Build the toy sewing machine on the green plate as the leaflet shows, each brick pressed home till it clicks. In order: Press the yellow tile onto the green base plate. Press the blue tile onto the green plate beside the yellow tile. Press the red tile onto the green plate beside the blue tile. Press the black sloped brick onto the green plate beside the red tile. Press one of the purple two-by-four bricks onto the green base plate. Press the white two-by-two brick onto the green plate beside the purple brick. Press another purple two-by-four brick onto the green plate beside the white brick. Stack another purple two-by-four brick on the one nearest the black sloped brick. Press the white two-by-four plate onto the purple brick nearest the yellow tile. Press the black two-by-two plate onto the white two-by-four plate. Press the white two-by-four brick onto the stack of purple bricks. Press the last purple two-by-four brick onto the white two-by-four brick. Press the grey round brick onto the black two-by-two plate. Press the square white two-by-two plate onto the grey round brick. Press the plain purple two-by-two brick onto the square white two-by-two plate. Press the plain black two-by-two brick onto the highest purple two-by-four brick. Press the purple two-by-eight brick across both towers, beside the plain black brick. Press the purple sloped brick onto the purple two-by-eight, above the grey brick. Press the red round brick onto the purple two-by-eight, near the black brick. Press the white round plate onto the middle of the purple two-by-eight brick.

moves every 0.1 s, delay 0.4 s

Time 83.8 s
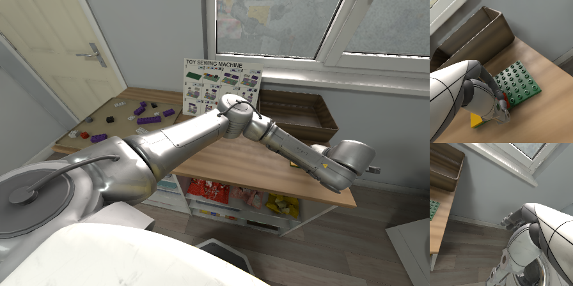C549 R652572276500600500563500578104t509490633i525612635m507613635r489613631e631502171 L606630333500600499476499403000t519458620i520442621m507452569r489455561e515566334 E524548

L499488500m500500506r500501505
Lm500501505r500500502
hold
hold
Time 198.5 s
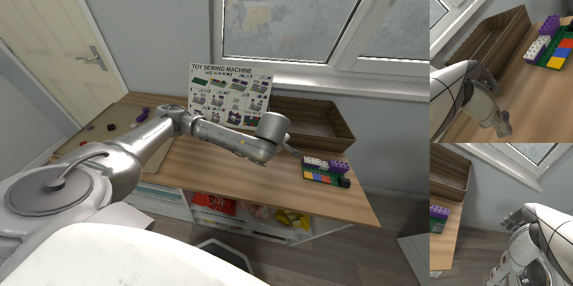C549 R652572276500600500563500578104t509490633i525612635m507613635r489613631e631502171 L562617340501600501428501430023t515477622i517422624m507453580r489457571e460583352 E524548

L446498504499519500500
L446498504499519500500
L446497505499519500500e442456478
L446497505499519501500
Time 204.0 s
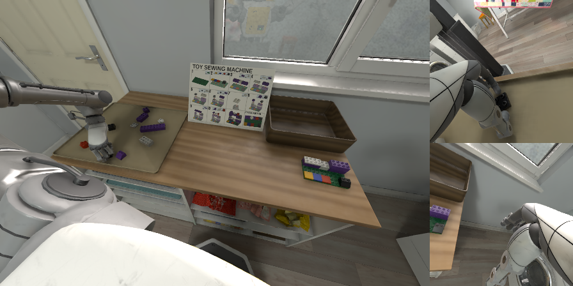C549 R653572276500600500563500578104t509490633i525612635m507613635r489613631e633502171 L382632350500600500469500595023t515477622i517422624m507453580r489457571e371530307 E524548

Lt501495500i501505500
Lt501495500i501505500
Lt501495500i501505500
Lt500499499i500501499
Lt500496499i500504498m500500499r500499499
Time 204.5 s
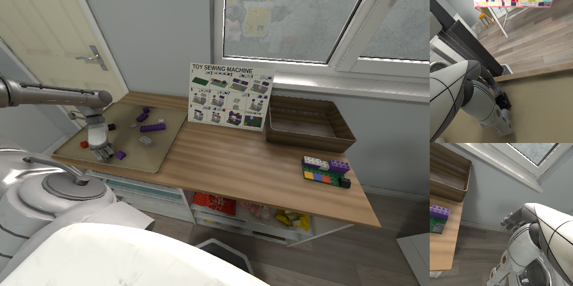C549 R653572276500600500563500578104t509490633i525612635m507613635r489613631e633502171 L381632350500600500469500595017t516473622i517426624m507453580r489457571e371530307 E524548

Lm500500497r500500497
Lt500495499i500505499m500500496r500500497
Lt500495499r500500497
Lm500500497r500500497
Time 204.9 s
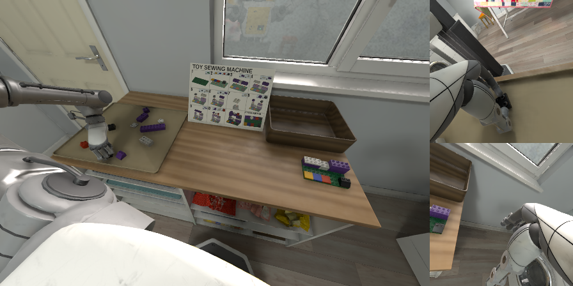C549 R653572276500600500563500578104t509490633i525612635m507613635r489613631e632502171 L381631350500600500468500595013t516471622i518429624m507453580r489457571e371530307 E524548

Lm500500497r500499497
Lt501493498i501505498m500500497
Lt501493498m500500497r500499498
Lt501492498i501506498m500499497r500499498
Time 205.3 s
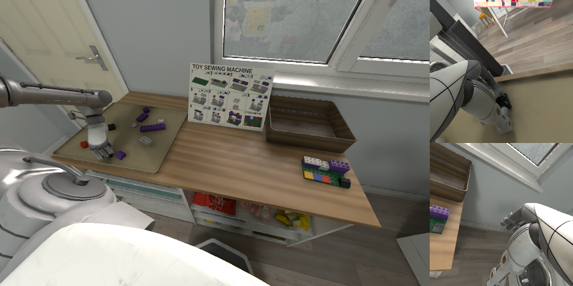C549 R653572276500600500563500578104t509490633i525612635m507613635r489613631e632502171 L381631350500600500468500595013t516471622i518430624m507453576r489456568e371530307 E524548

Lt501492498i501507498r500499497
L500498499t500491498m500499497
L500491499
L503482499500499500500t500491498i501508497r500499498
L515474498501494500500
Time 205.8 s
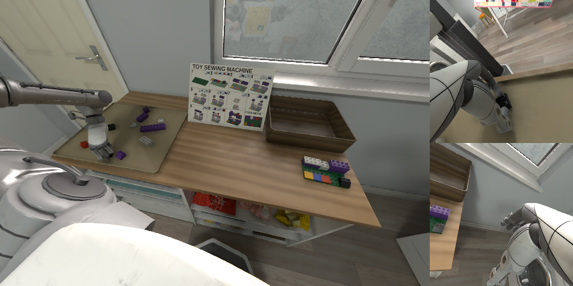C549 R653572276500600500563500578104t509490633i525612635m507613635r489613631e632502171 L381631350500600500468500595013t516470622i518430623m507453571r489455564e371530307 E524548

L530471498500489500500
L542475498500485500500
L549481498500482500500
L552485498500481500500
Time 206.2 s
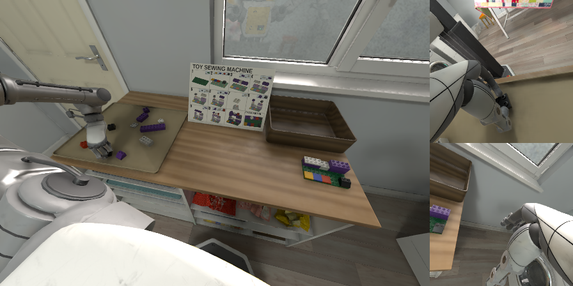C549 R653572276500600500563500578104t509490633i525612635m507613635r489613631e633502171 L382628350500600500468500595013t516470622i518429624m507452569r489454562e371528306 E524548

L553487499500480499500
L554490501500481499500
L554492502500481499500t500492498m500500499
L554495503500481498500t500492498
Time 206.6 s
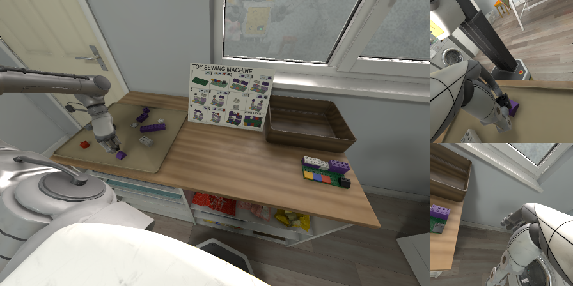C549 R653572276500600500563500578104t509490633i525612635m507613635r489613631e632502171 L398618349499600500450499586013t516470623i518429624m507452569r489454560e371523303 E524548

L555496504500480498500t500492498
L555497505500480499500t500492498
L554498505501481499500t500492497e505506513
L554498506501481499500e506507515
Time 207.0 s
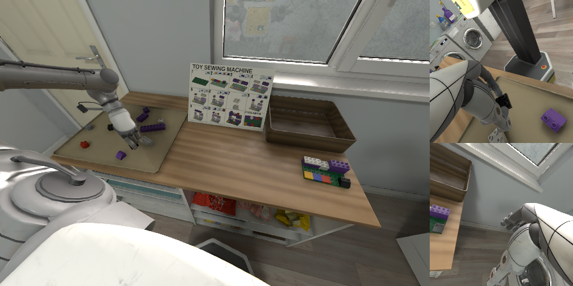C549 R653572276500600500563500578104t509490633i525612635m507613635r489613631e632502171 L420614350498600500428499570013t516470623i518429624m507452568r489454560e371522303 E524548

L555499507501481499500t500492497
L554501507501480499500t500492498
L554501507501480499500t500492498
L554500505501481498500t500492498
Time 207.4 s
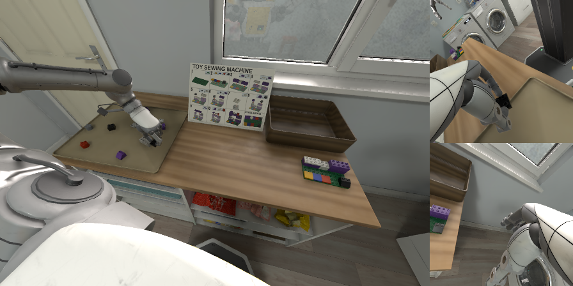C549 R653572276500600500563500578104t509490633i525612635m507613635r489613631e632502171 L442613352498600499412499547013t516470623i518429624m507452568r489454560e372525308 E524548

L555500504501481498500t500492498
L555500502501481499500t500492498
L555500500501481499500t500492498
L556500498502481499500t500492497
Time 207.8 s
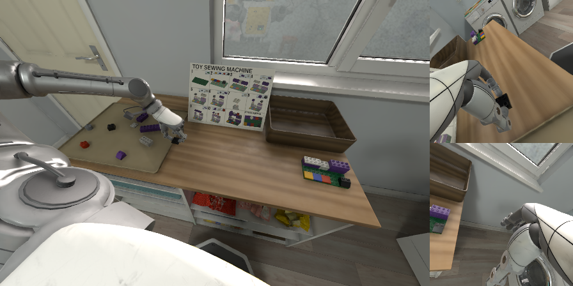C549 R653572276500600500563500578104t509490633i525612635m507613635r489613631e632502171 L465613355498600499402498521013t516470622i518429624m507452568r489454560e376531316 E524548

L556500497502480498500t500492497
L555500496501480498500t500492497
L555500495501481499500t500492498
L555500494501481499500t500492498
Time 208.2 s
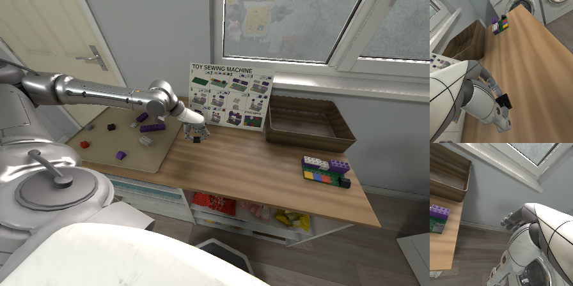C549 R653572276500600500563500578104t509490633i525612635m507613635r489613631e632502171 L487613357498600499400498494013t516470623i518429624m507452568r489454560e384540327 E524548

L555500493501481499500t500492498
L554500491501481499500t500492498
L554500490501481499500t500492498e567526522
L554500489501480500500t500492498e572522518
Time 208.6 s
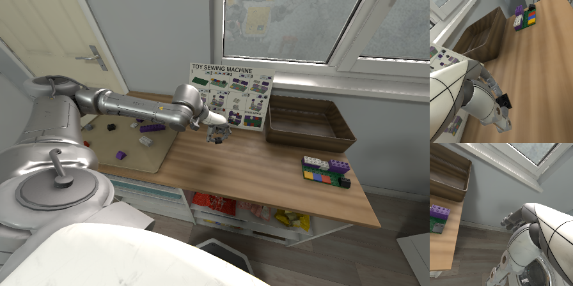C549 R653572276500600500563500578104t509490633i525612635m507613635r489613631e632502171 L510614355499600499406498466013t516470622i518429624m507452568r489454560e398555341 E524548

L554499489501480500500t500492497e575518513
L554499488501481500500t500492497
L553499487501481500500t500492497
L552500487501481500500t500492498
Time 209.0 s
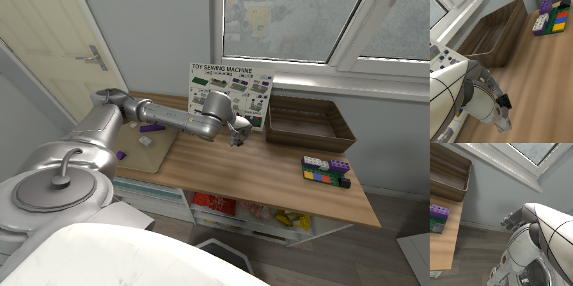C549 R653572276500600500563500578104t509490633i525612635m507613635r489613631e632502171 L532614352500600498419499442013t516470623i518429624m507452568r489454560e423569351 E524548

L552500487501481500500t500492498
L553499487501481499500t500492498
L553499487501482499500t500492498e571500480
L552499487501484500500t500492498e566496477
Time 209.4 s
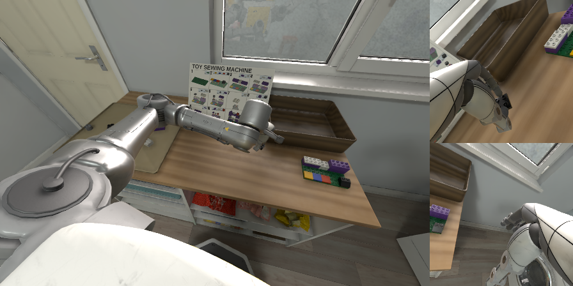C549 R652572276500600500563500578104t509490633i525612635m507613635r489613631e631502171 L555614348499600498438498422013t516470622i518429624m507452568r489454560e454575355 E524548

L551499487501487500500t500492498e559486478
L547502488501493499500t500492498e549476482
L541504490501497499500t500492497e539471485
L531508493t500492497e528483486
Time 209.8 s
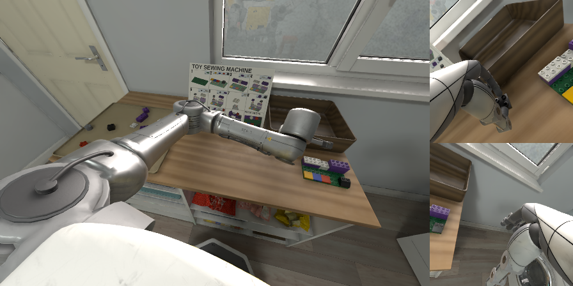C549 R652572276500600500563500578104t509490633i525612635m507613635r489613631e631502171 L577614343500600498462498408013t516470622i518429624m507452568r489454560e483578349 E524548

L522510495t500492497e521498486
L512511497t500492498e511503491
L505509498t500492498e505504495
L500505499t500492498
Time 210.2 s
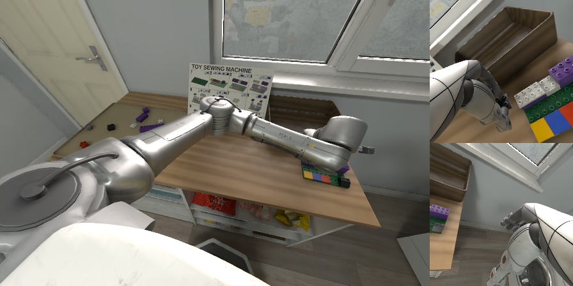C549 R652572276500600500563500578104t509490633i525612635m507613635r489613631e631502171 L597616338499600499473499404013t516470623i518429624m507452568r489454560e504569341 E524548

Lt500492498
Lt500492498
Lt500492498
Lt500492498
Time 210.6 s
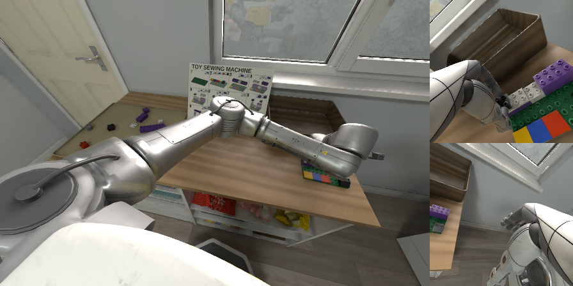C549 R652572276500600500563500578104t509490633i525612635m507613635r489613631e631502171 L603620337500600499474499404013t516470622i518429624m507452568r489454560e510569337 E524548

Lt500492497
Lt500492497
Lt500492497
Lt500492498
L498499500t500492498
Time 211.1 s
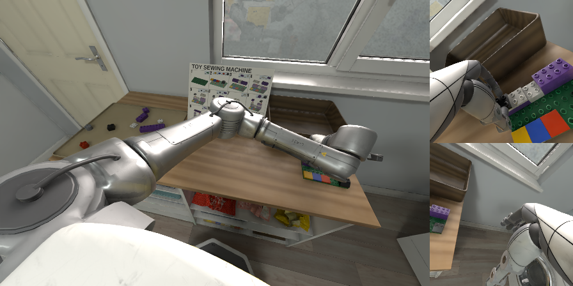C549 R652572276500600500563500578104t509490633i525612635m507613635r489613631e631502171 L603621337500600499473499404013t516470623i518429624m507452568r489454560e510569337 E524548

Lt500492498
Lt500492498
Lt500492498
Lt500492498
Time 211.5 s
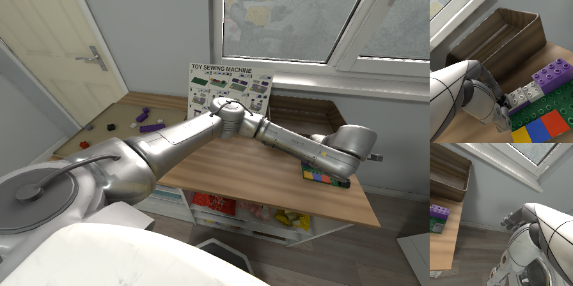C549 R652572276500600500563500578104t509490633i525612635m507613635r489613631e631502171 L603621337500600499473499404013t516470622i518429624m507452568r489454560e510569337 E524548

L498499501500500497500t500492498
L497501503500499491500t500492498
L497502503499499490500t500492497
L497504502t500492497
L499505500t499492497
L499507500t499492498
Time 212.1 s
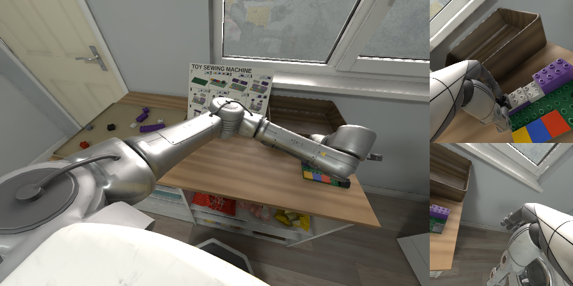C549 R652572276500600500563500578104t509490633i525612635m507613635r489613631e631502171 L603621337501600499473500404013t516470623i518429624m507452568r489454560e509570338 E524548

L499505500t500496499i501504499
Lt500499500i500500501
L499503499t500500499i500499501
Lt500501500i500498500
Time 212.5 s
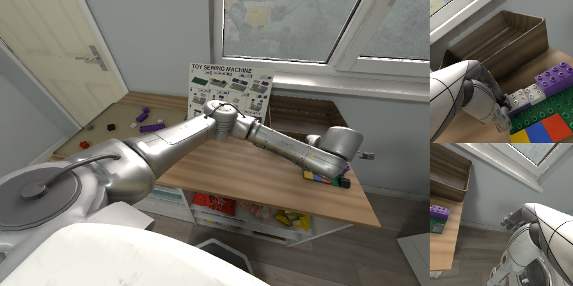C549 R652572276500600500563500578104t509490633i525612635m507613635r489613631e631502171 L603622338510599498474501403013t516470622i518429624m507452568r489454560e505573339 E524548

Lt500502500
Li500498500
Lt499503500i499497500
Li499497500
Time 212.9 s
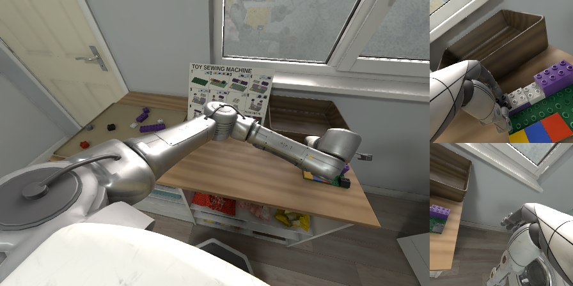C549 R652572276500600500563500578104t509490633i525612635m507613635r489613631e631502171 L603624338510599498474501403014t516470622i518429624m507452568r489454560e505574339 E524548

L498497500m500500501r500501501
L498496500t500500501m500501506r500502505
L499492500t500499500r500503507
L499487500i500501500m500500506r500502507
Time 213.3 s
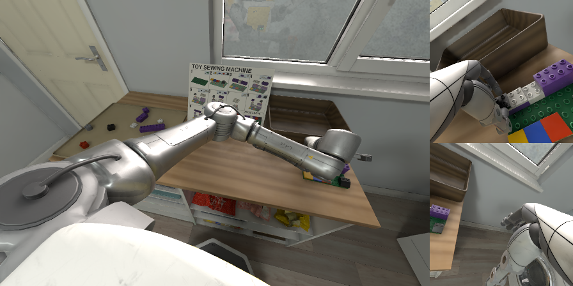C549 R652572276500600500563500578104t509490633i525612635m507613635r489613631e631502171 L603624338510599498474501403017t516472622i518427624m507452568r489454560e505574339 E524548

L499488499501500501500t501497500i501504500m500500508r500501507
L499493499501500504500t501494500i501507500r500500504
L500498499501500506500t501491500i501509500
L501499499501500507500t501495500i501505500
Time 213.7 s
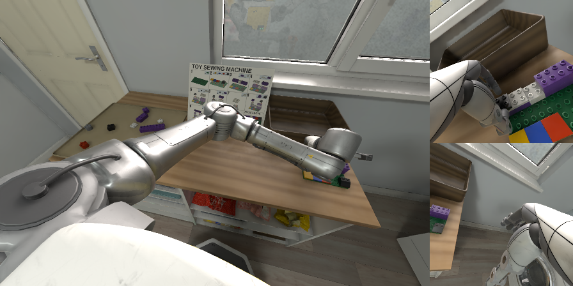C549 R652572276500600500563500578104t509490633i525612635m507613635r489613631e631502171 L603623338510599498474501403019t516474622i517425624m507453572r489456565e505573339 E524548

L501500499501500506500t501495500i501505500
L499501500t500498500i500502499
L499504499t500495499i500505498m500500498r500499498
L498507499t500499500i499501500m500501500r500500501e503501498
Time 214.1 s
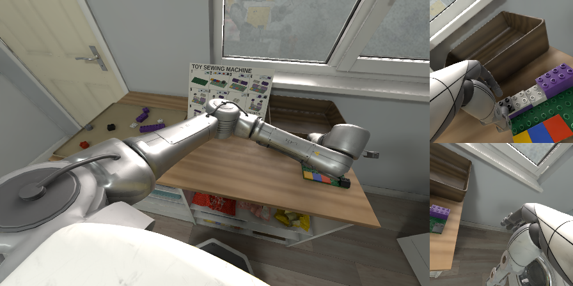C549 R652572276500600500563500578104t509490633i525612635m507613635r489613631e631502171 L603620338505600499474501403010t517468622i518431624m507453580r489457571e507571339 E524548

L499508499t500498500i500502500m500500499r500500501
L499508500t500501501i500499501m500500501
L499511499
L498514499
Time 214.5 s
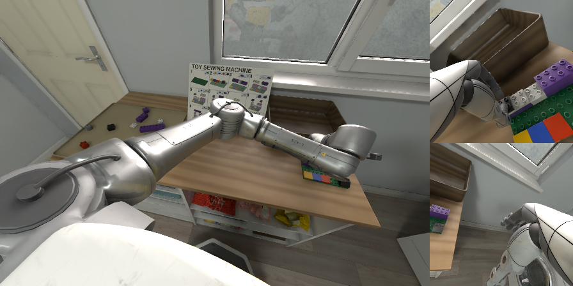C549 R652572276500600500563500578104t509490633i525612635m507613635r489613631e631502171 L604621338500600500474500403003t517463622i519436623m507453580r489457571e510570337 E524548

L499515499t500500501i500500501
Lt500497500i500503500m500500498r500500498
Lt500494500i500505500m500500496r500500497
Lt500494500r500500497
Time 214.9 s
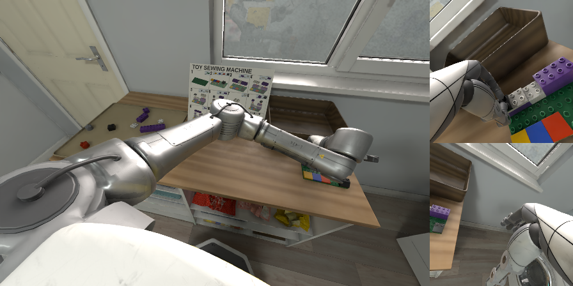C549 R652572276500600500563500578104t509490633i525612635m507613635r489613631e632502172 L604623339501600501474501403000t518462621i519437622m507453579r489457572e510571337 E524548

Lt500496501m500500497r500500497
L498512501m500500497r500500497
hold
L498508501m500500497r500500497
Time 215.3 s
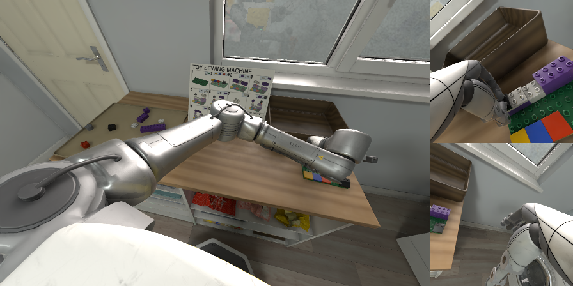C548 R653572276500600500563500578104t509490633i525612635m507613635r489613631e632502172 L605624339501600501474501403000t518460619i520441620m507453578r489456570e511571337 E524548

L498501501
L498497501m500500497r500499497
L498495500t500498501i500500501m500500497r500499497
L498491499t499500501i500498501m500500498r500500499
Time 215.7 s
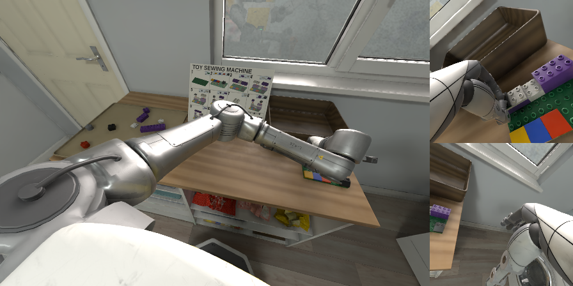C548 R653572277500600500563500578104t509490633i525612635m507613635r489613631e632502172 L605624339501600501474501403000t519458618i520443619m507453574r489456566e511571338 E524548

L498486498t498509502i499490502m500500502r500501503
L498482499t497518502i497482502m500500507r500501506
L499481500t497520501i497481501r500501506e503488501
L499484500m500500507r500500506e503489501
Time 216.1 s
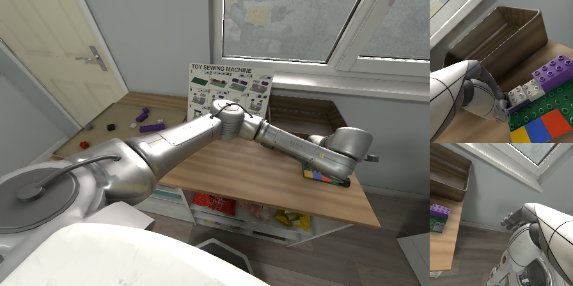C549 R652572276500600500563500578104t509490633i525612635m507613635r489613631e631502171 L604623338500600500474500403000t519457620i520442621m507453570r489456563e510571337 E524548

Li499495500m499500505
hold
hold
hold
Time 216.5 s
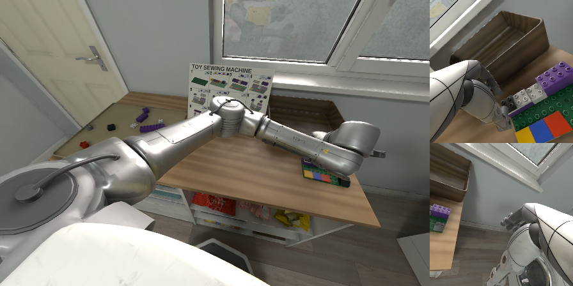C549 R652572276500600500563500578104t509490633i525612635m507613635r489613631e631502171 L604617338500600500474500403016t516472622i517426623m507453575r489457568e510567338 E524548

Lt500501501i500498502m500500501
Lt499505506i501491508m500499512
Lt496516512i502479512m499485537
Lt495526510i506473509m499461549
Lt496524504i506482503m501438539
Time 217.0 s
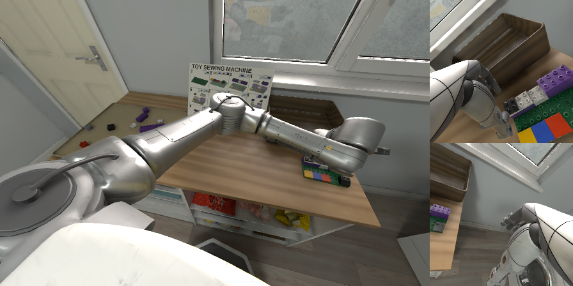C549 R652572276500600500563500578104t509490633i525612635m507613635r489613631e631502171 L604614338500600500474500403025t515478622i517420623m506453580r489457571e510566338 E524548

Lt498515500i506491500m501450518
Li504496499m501471503
Lt500503499
hold
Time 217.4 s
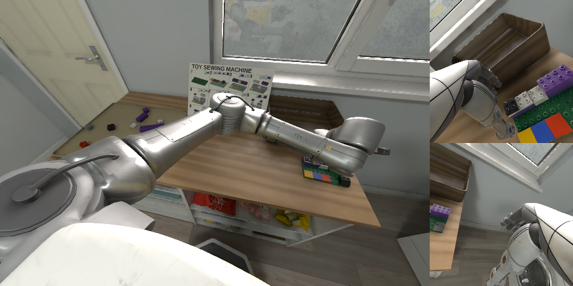C549 R652572276500600500563500578104t509490633i525612635m507613635r489613631e631502171 L604614338500600500474500403071t510499634i520393636m505429626r489457571e510566338 E524548

Le502488501
L499499499t500501500e504469503
Le505452503
Le508445499
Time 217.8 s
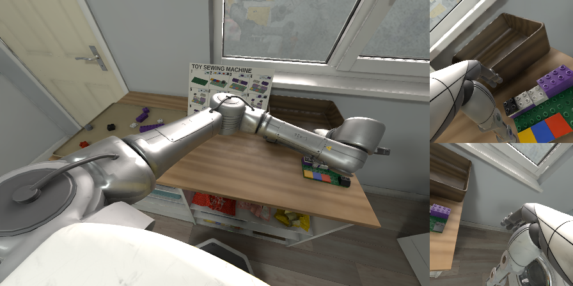C549 R652572276500600500563500578104t509490633i525612635m507613635r489613631e631502171 L604614338500600500474500403103t509509633i526388635m506388635r489457571e510566338 E524548

Le510445493
Le511447488
Le514450482
Le516451476
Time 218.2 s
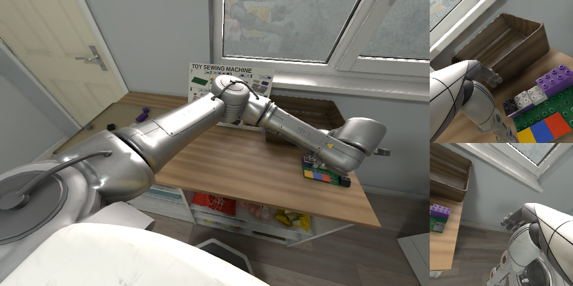C549 R652571276500600500563500578104t509490633i525612635m507613635r489613631e631501171 L604615338500600501474501403103t509511633i526388635m506388635r489457571e511554339 E524548

Le517454471
Le518459467
Le516471471
L499498500
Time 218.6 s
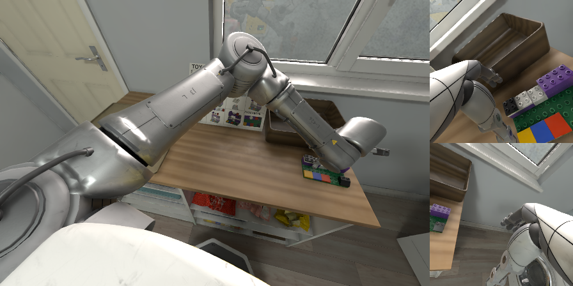C549 R652572276500600500563500578104t509490633i525612635m507613635r489613631e631502171 L604615338500600500474500403103t509510633i526388635m506388635r489457571e515532335 E524548

hold
hold
hold
L489498500t500497501i500503501m501501500
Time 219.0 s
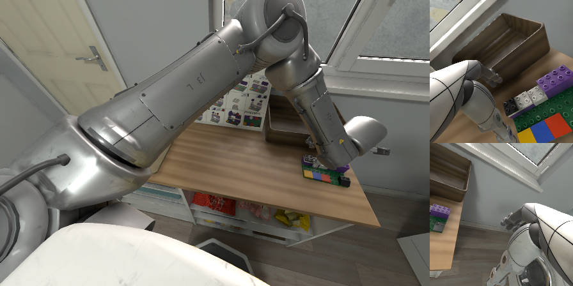C549 R652572276500600500563500578104t509490633i525612635m507613635r489613631e631502172 L604615338500600500474500403103t509510633i526388635m506388635r489457571e522514323 E524548

L477498501t501493501i500507501m501505500
L462498504500501500500t501490500i500509500m500508500
L451499507500502500500t502490500i500510500m500510500e466492528
L445499509500503500500t502491500i500510500m500511500e458493532
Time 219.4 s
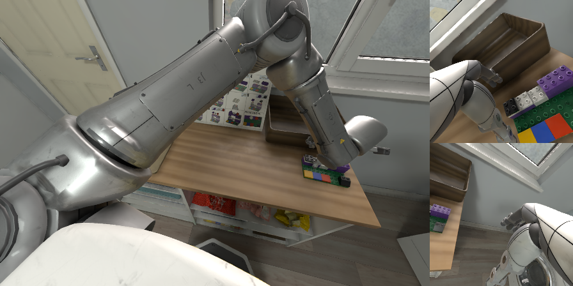C549 R652572276500600500563500578104t509490633i525612635m507613635r489613631e631502171 L603615338500600500474500403103t509510633i526388635m506388635r489457571e522514322 E524548

L442499509t502490500i500510500m500511500e457492528
L441499508500502500500t502489500i500511500m500511500e457490523
L441499508500503500500t502489500i500510500m500511500e455490520
L441499509499503501500t502490500i500510500m500511500e453492519
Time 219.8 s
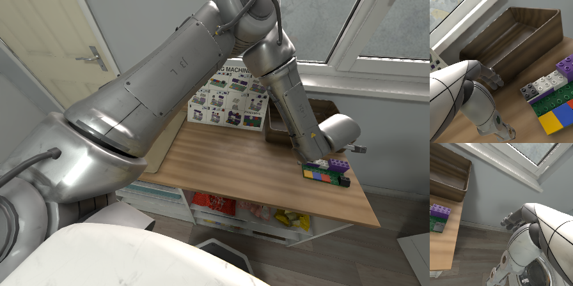C549 R652572276500600500563500578104t509490633i525612635m507613635r489613631e631502171 L587614340500600501472501404084t511499634i526400636m507397635r489457571e512509330 E524548

L441499509499502501500t501491500i500505500m500510500e451494517
L441499509499502501500t500498500i500505500m500505500e444503520
L441500509500502501500t500498500i500504500m500503500e437511521
L441499509500503501500t499500500i500502500e437509515
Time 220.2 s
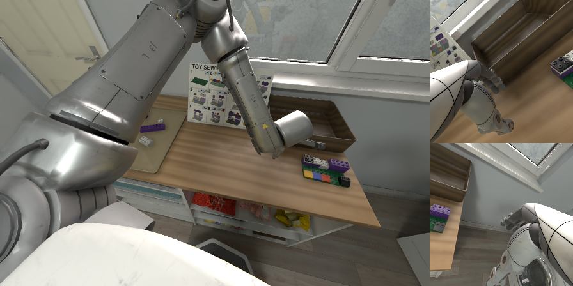C549 R652572276500600500563500578104t509490633i525612635m507613635r489613631e631501171 L563614344501600501468502405057t513486634i526413636m507412635r489457571e493505340 E524548

L441499508t500494499i500503499m500504499r500500498e433512511
L442499508499502500500t500498500i500501500m500501500r499500500e428515506
L442500509500503500500t500498500i500502500m500501500r499500500e430510498
L444500508t500501500i500499500m500499500r500500501e446491488
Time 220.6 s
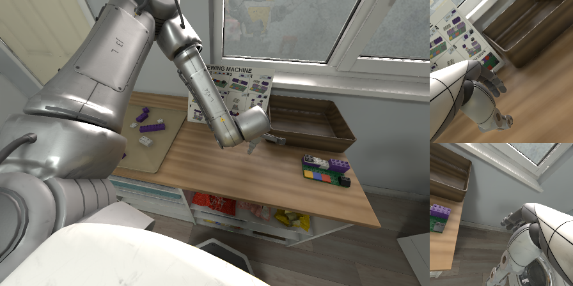C549 R652572276500600500563500578104t509490633i525612635m507613635r489613631e631501171 L539613348501600501465501406045t513481634i526420636m507419635r489457571e469505348 E524548

L448500508500502500500m500499500e468471479
L464499506e481473483
L483499503499501501500
hold
